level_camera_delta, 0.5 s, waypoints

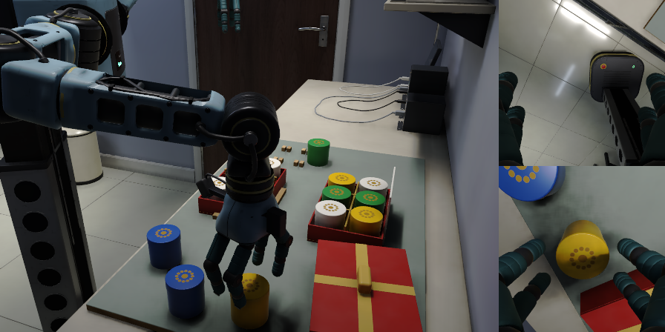R 0 390 465, 0 100 0, 65 0 76, 64, tips 19 -40 130, 19 40 131, -19 40 131, -19 -40 131. L -63 168 1348, 0 100 0, 16 0 -99, 112, tips 19 66 131, 19 -66 131, -19 -66 131, -19 66 131. Base. Camera 475, 0 43 90, 100 0 0

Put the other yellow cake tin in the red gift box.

R500516500500499500461t500514500i500484500m500484500r500516500 L500500500500500500500 B500500500
